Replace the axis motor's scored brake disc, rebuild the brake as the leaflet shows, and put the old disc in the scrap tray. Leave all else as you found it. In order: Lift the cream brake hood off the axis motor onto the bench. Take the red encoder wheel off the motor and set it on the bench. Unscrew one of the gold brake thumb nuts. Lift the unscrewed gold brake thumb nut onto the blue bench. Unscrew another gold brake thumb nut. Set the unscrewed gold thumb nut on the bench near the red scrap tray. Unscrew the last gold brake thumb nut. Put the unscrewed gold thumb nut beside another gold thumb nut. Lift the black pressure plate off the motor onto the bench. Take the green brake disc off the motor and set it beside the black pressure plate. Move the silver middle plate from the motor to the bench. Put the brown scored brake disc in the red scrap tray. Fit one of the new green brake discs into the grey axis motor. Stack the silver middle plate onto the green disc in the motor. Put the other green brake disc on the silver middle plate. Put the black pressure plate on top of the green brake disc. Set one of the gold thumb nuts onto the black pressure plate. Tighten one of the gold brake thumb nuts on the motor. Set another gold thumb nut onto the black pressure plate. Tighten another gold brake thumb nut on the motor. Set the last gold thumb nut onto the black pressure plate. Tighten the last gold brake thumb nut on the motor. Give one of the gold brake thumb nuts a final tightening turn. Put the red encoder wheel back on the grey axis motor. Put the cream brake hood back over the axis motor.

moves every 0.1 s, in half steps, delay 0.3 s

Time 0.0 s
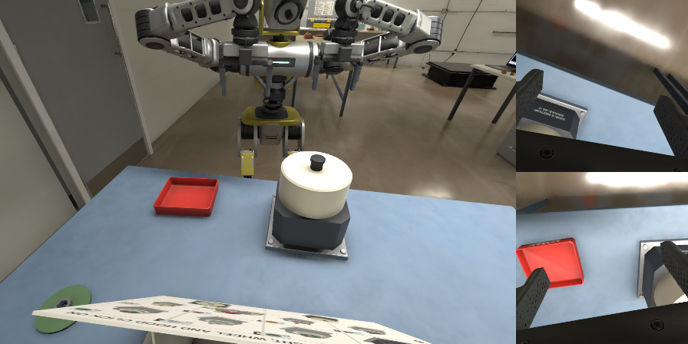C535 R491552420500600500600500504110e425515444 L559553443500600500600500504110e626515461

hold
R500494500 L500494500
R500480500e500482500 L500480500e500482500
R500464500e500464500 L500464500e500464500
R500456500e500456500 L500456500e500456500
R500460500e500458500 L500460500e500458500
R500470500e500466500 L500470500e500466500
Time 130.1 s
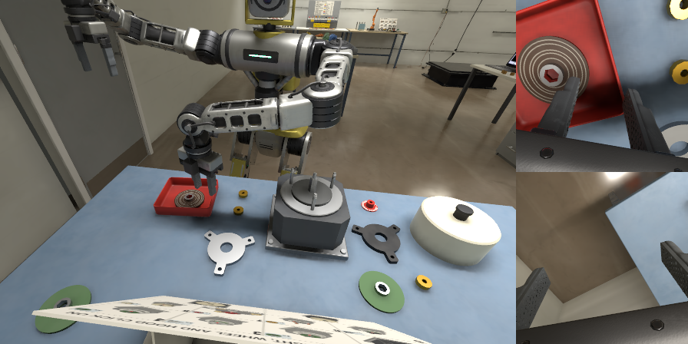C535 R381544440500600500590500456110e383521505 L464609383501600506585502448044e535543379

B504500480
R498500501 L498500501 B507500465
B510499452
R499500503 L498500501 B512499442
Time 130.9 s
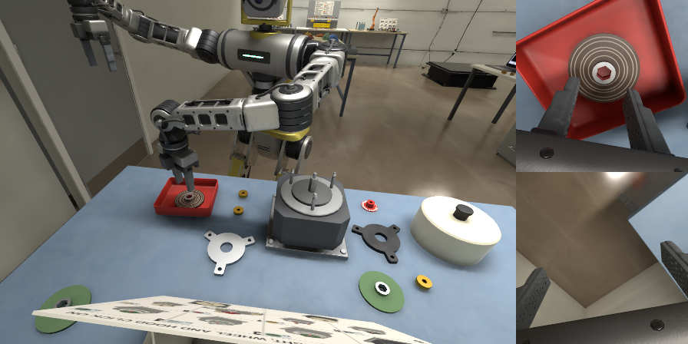C535 R374544455500600500583500444110e385521519 L448609387502600506577502436044e518543373

B513499433
B512500440
B510500449
B508500461
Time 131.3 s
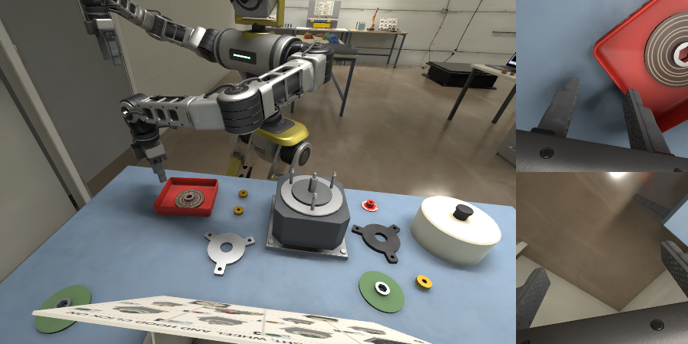C535 R369544483500600500566500425110e393521540 L424609400504600505559502419044e491543369

R501498497 L501500497 B505500475
R501498497500498500500 B502500489
R501498497 B500500490
L502500499 B500500480
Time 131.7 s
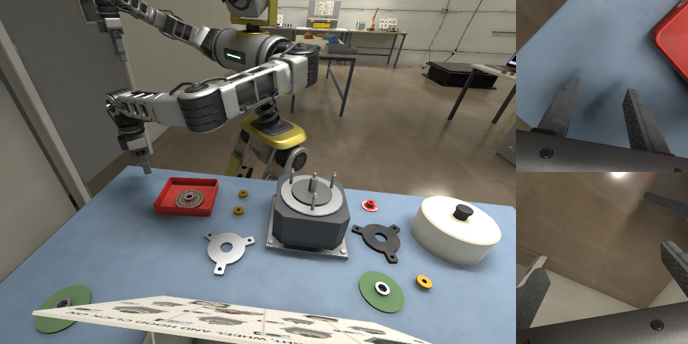C535 R368544500500600500555500416110e402521554 L411609409504600504547502412044e472543370

L501500502 B500500472
L499500503 B500500478
L500500500
R501500497
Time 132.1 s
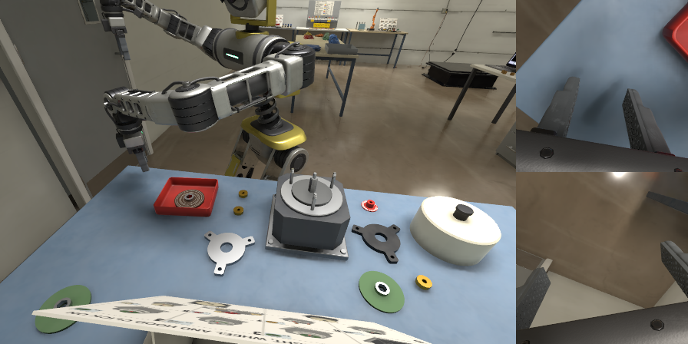C535 R370544505500600500551500414110e406521558 L409609413504600504543502410044e467543371

hold
hold
hold
L502500463501528497500
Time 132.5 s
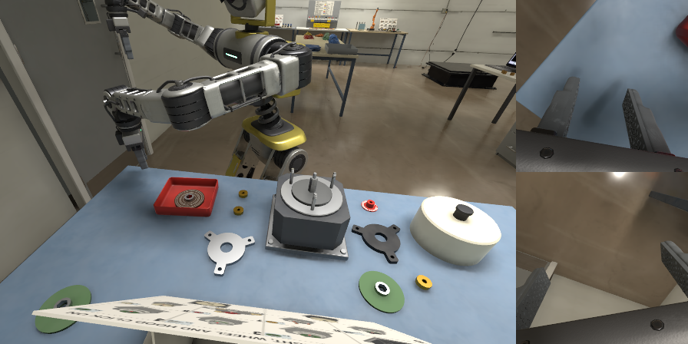C535 R371544509500600500549500413110e409521561 L407609415505600504541502409044e463543372

L506500425502556492500
L508500399501572490500
L509500389499582491500
L509500385498586489500
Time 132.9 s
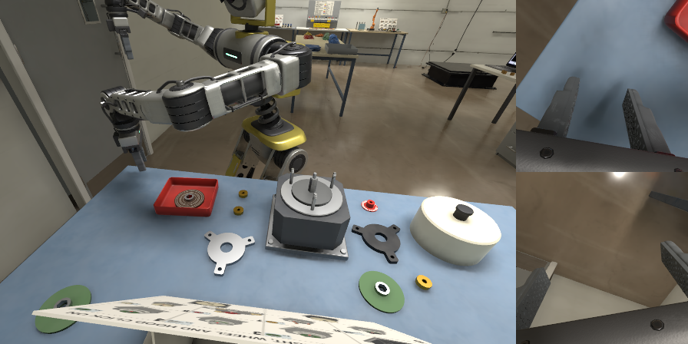C535 R371544509500600500549500413110e409521561 L407609410507600504527502404044e464543371

L509500385495586489500e512486485
L506500384493584490500e510482486
L505498382492584491500e514484484
L505500382492586491500e521488481
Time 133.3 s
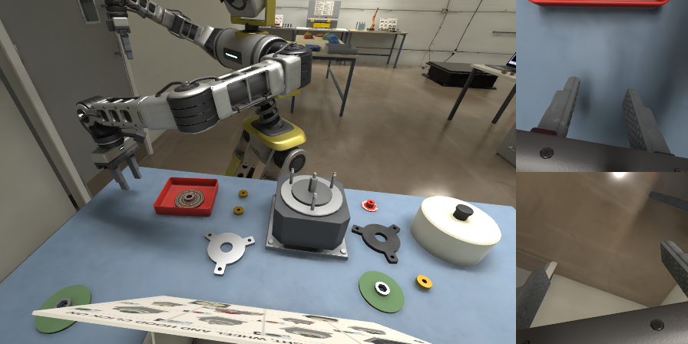C535 R371544509500600500549500413110e409521561 L409609386515599496468501405044e468542366

L503500384491586494500e524490478
L501504385490586495500e531490475
L501504385489586498500e534492471
L500502386487586499500
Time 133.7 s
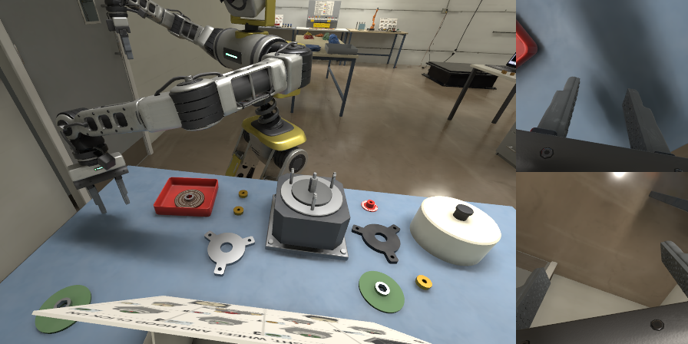C535 R371544509500600500549500413110e409520561 L410609360514597481418501443044e471539362

L500502386487584501500
L498504387488584503500
L498504390489584505500
L497504400489578505500
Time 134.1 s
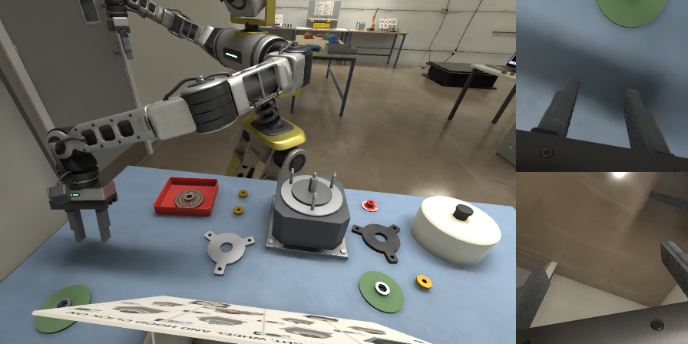C535 R371544509500600500549500413110e409520561 L409610335499595468400500504044e478537356

L497504418492566505500
L497500452496540505500
hold
hold
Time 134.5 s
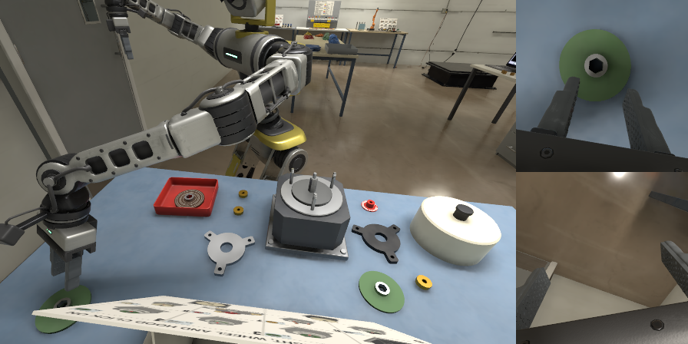C535 R371544509500600500549500413110e409520561 L408610312477592468419500559044e487540351

hold
hold
hold
L493520497
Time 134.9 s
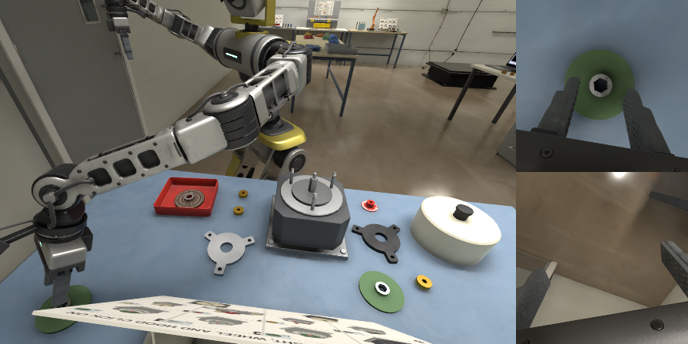C535 R371544509500600500549500413110e409520561 L408610308472591470426499568044e489541350

L488538493
L491542494
L494532494
L496528498
L500526500
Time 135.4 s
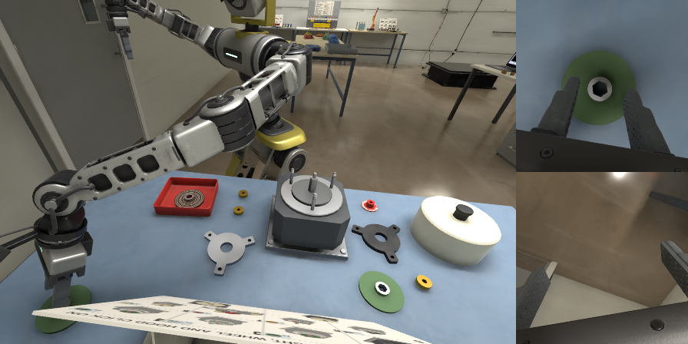C535 R371544509500600500549500413110e409520561 L407613308472591470426499568044e486544352

L500516500
hold
hold
L502500499499500498472
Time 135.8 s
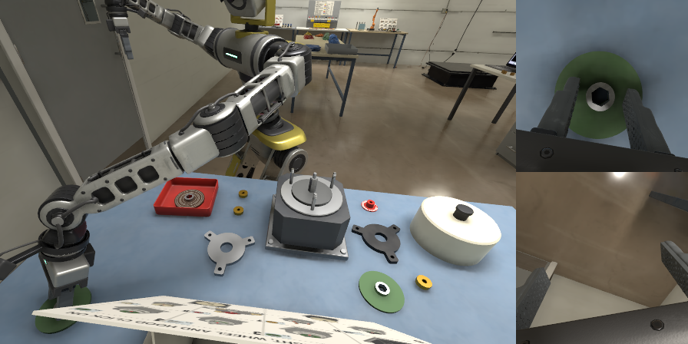C535 R371544509500600500549500413110e409520561 L406621307472591470426499568044e483549355

L502500499
hold
hold
hold
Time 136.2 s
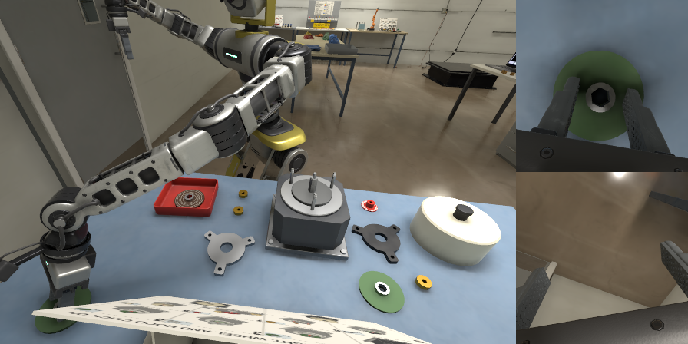C535 R371544509500600500549500413110e409520561 L406622307472591470426500568044e482549356

hold
hold
hold
L500468500
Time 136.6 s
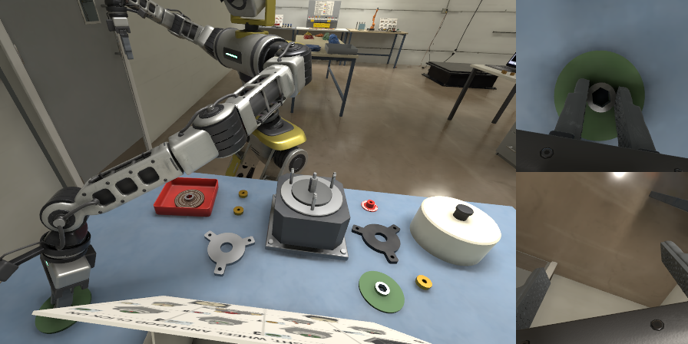C535 R371544509500600500549500413110e409520561 L406622307472591470426500568027e482549356

L500438500e517454479
L500422500e519450478
L501430502e516462485
L500456500
L500484500
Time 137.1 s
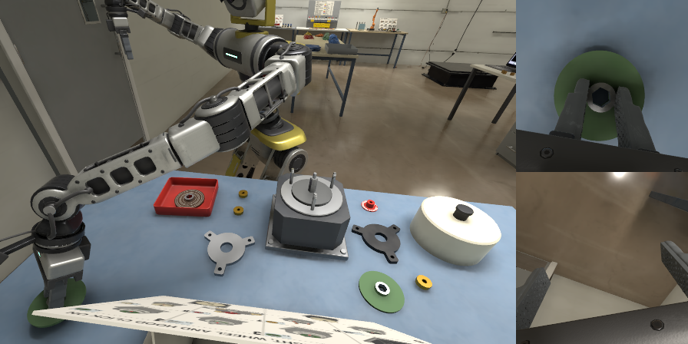C535 R371544509500600500549500413110e409520561 L406613307472591470426500568027e484544353

hold
hold
L520484520500484500500
L544466545500468500500
